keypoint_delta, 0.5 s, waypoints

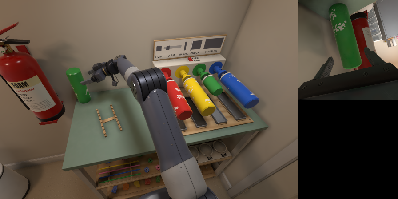R -340 463 651, -91 41 5, -5 1 -100, 88. Base. Head -12 44. Camera 637, 0 70 72, 100 0 0

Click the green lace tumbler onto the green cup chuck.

R428538504501503499501503499 B500500500
